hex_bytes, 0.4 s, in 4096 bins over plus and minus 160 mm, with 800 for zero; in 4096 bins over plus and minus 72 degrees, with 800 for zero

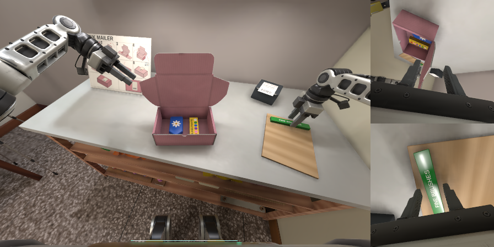R 499 420 389, 0 100 0, -36 0 -93, 46. L -213 246 448, 71 71 -6, -7 15 99, 49. Base. Head 0 49. Camera 456, 0 75 66, 100 0 0

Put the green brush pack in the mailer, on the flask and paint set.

7F87FC88880080080095C8008008008008008008D7800800800800800
